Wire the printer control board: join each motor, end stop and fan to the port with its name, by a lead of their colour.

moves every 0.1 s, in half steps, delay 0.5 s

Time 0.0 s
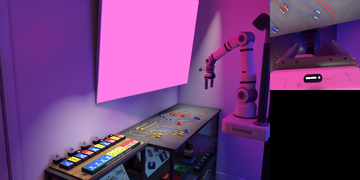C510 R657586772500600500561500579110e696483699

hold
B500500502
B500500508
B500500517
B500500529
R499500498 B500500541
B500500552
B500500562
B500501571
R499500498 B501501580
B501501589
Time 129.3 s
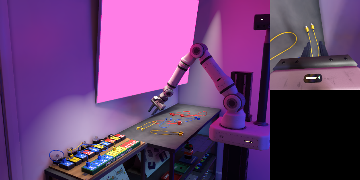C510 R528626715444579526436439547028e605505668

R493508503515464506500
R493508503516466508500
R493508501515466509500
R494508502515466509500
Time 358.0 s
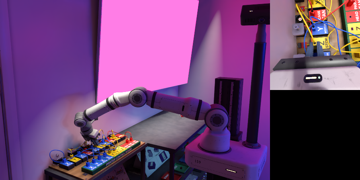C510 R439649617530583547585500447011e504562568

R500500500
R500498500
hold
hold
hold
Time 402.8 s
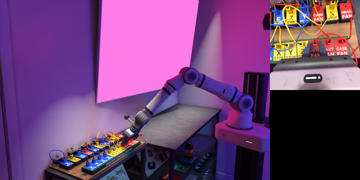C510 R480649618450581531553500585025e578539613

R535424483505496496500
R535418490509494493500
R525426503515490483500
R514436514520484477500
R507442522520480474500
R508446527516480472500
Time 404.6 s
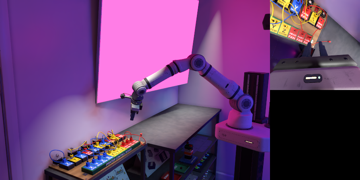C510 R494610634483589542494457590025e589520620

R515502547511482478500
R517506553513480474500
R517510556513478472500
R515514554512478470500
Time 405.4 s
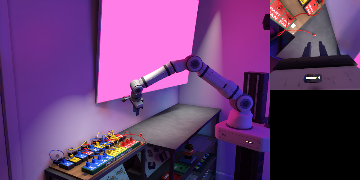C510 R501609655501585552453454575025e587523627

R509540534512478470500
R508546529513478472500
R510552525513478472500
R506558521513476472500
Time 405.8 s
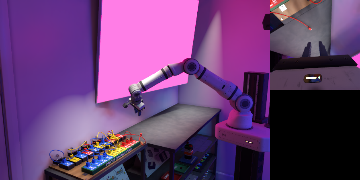C510 R504615667511579561429463560025e582528630

R504562517512476473500
R504564517512476473500
R507572518512476473500
R505580516510478474500
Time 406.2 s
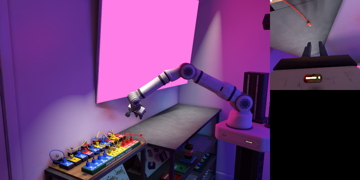C510 R506623673516571569415474547025e579534631

R503574510506486482500
R501556504504494492500
R501530502
R500510500
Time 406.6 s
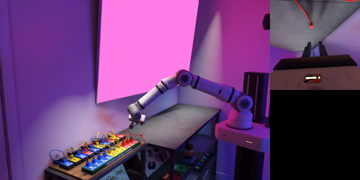C510 R507637677517561577405490529025e574545631

hold
hold
R506508513502500499500
R510518525504502499500
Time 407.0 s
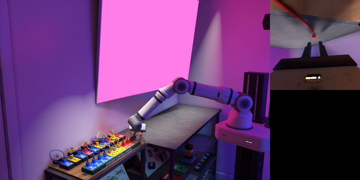C510 R508651678517556581402500520025e570557630

R511524530504502499500
R507522525504502499500
R505520516
R504516512
hold
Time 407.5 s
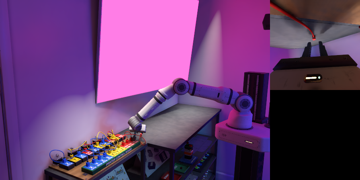C510 R508652679517555582402500520025e569559631

hold
hold
R500500500
R500500500500500500475
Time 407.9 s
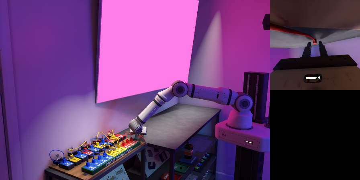C510 R510657685518553583402500521025e568563633

hold
hold
hold
hold
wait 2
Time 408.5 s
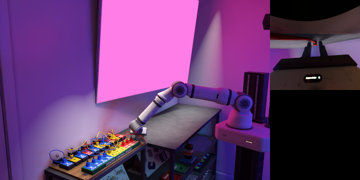C510 R510658685518553583402500521025e568564634

hold
R500472500
R502444499498502501500
R500420497489506506500
R498410494482512512500
R497412493477516516500
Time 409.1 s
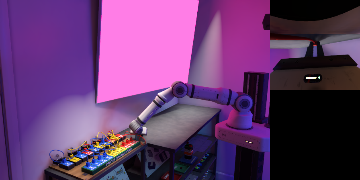C510 R510658685518553583402500521011e568564634

R495424491474516518500
R493430491472516520500
R491430489472516520500
R492432486471516521500
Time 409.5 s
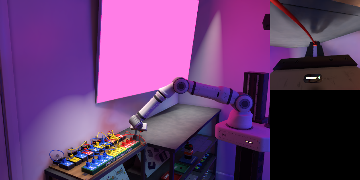C510 R510648685518556581403499523011e570555634

R490436485472514522500
R488440484472514522500
R485442481472514522500
R483446478472512522500
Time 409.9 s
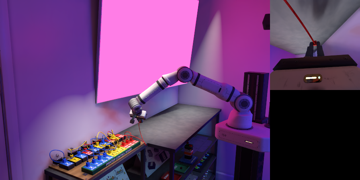C510 R509631683519572567407491535011e577539637

R482452474472512522500
R477460467472512522500
R471468464475512523500
R473480466478510517500
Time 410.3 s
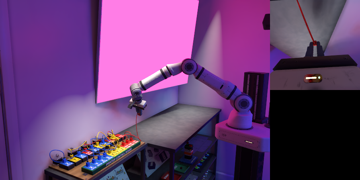C510 R507617680512587548413485548011e584527641

R477492467480510513500
R473502466480510513500
R468510459475510517500
R469520458471508518500
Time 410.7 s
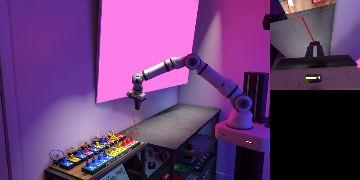C510 R502606674500596529421482559011e590520643

R473528463468508518500
R476536470468510518500
R479546473468510518500
R484556480468512518500
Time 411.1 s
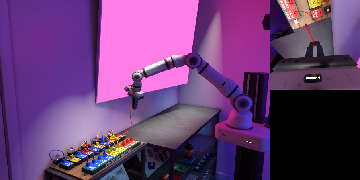C510 R496604667490598514428483568011e590519643

R486564486469514519500
R477568493473518521500
R463570504479522519500
R445554521487518513500
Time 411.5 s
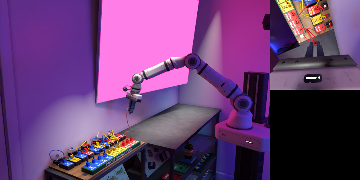C510 R490610659477597494435490576011e590520645

R434534532493510508500
R436532536
R447544532
R468552521
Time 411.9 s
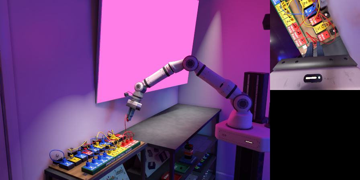C510 R486623655462589476445498583011e587525650

R486548508501500502500
R498528501
hold
hold
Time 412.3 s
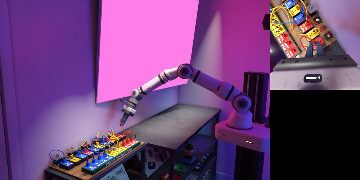C510 R473633661454585475452501588011e579539654

hold
hold
R497514500
R496528498
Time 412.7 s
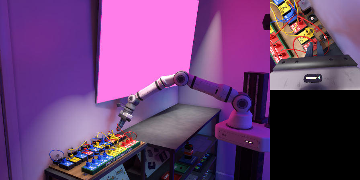C510 R469642664454585475452500588011e575549656

R496526498
R500516500
R501510502
R500512500
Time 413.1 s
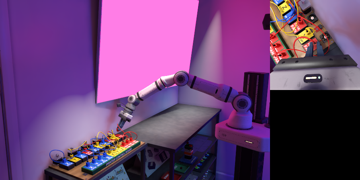C510 R469642664454585475452500588011e576549656

R500516500
R500522500
R500528500
R500534500
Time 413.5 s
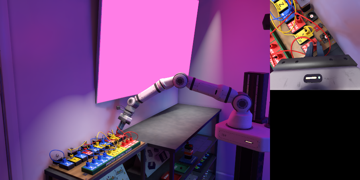C510 R468647664454585475452500588011e574553656

R500540500
R500542500502502496500
hold
hold
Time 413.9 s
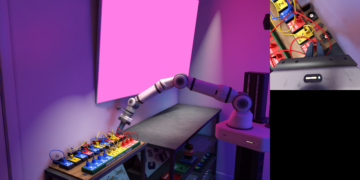C510 R468648664453584475452500588011e574553656

hold
hold
R500512500
R501500502
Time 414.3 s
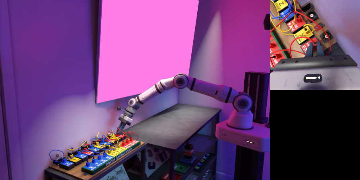C510 R469650664452584474453500588011e574554656

R501498502
hold
hold
R501498502500500500514
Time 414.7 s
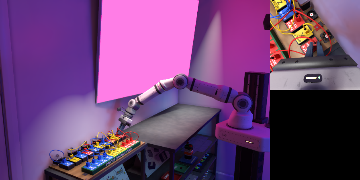C510 R469650664452584475453499588011e574554656

hold
hold
hold
hold
hold
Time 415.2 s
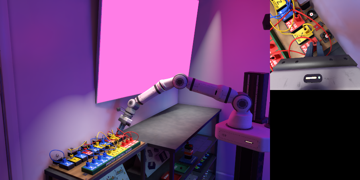C510 R469650664453585475453500588011e574554656

R507488502
R516466508
R525444508500502500500
R531432503498504501500
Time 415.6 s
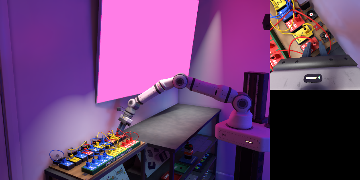C510 R469650664453585475453500588025e574553656

R529438479498512504500
R523454448499522506500
R516468421499530508500
R513472408499532511500
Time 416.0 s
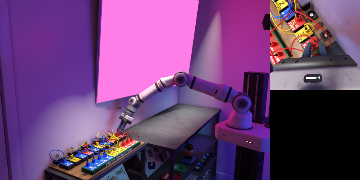C510 R471645665453585475453500588025e575550656

R514474405500532513500
R514474405501532514500
R512474403502532516500
R514472405502530516500
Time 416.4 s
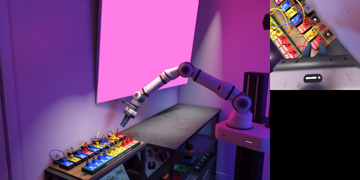C510 R476633658447583481464499593025e582534652

R514472405502530519500
R514474405502530519500
R514474405504528517500
R514474405504528517500
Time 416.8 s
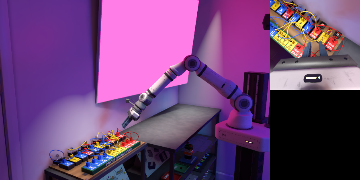C510 R479627637436576495488496599025e587523637

R514472405502530519500
R512472406501532517500
R512474406500532516500
R513476410498532514500
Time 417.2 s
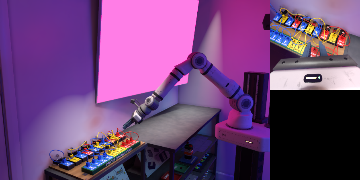C510 R482621617427567512511494599025e591518621

R513478423499528511500
R509484441498522507500
R505490465498514504500
hold
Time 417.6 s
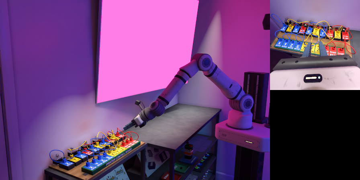C510 R484615594424556533537496593025e594520601

hold
hold
hold
hold
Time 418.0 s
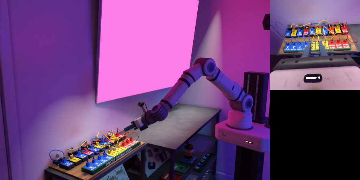C510 R487612581427552544551499586025e595525592

R499498498
hold
hold
hold
hold
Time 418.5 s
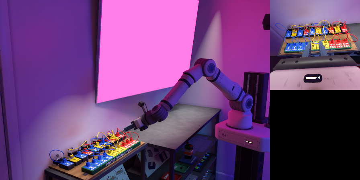C510 R487611580427551545552500585025e595525590

hold
hold
hold
hold
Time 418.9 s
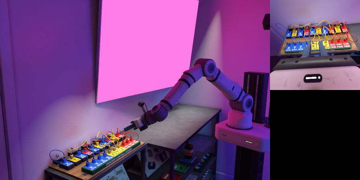C510 R486611580427551545552500585025e595526590

hold
hold
hold
hold
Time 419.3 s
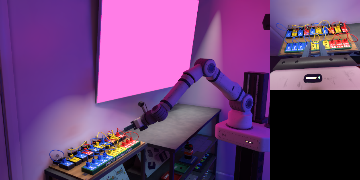C510 R486611580427551545552500585025e595526590

hold
hold
hold
hold
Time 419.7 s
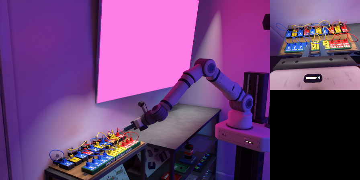C510 R486611580427551545552500585025e595526590

done
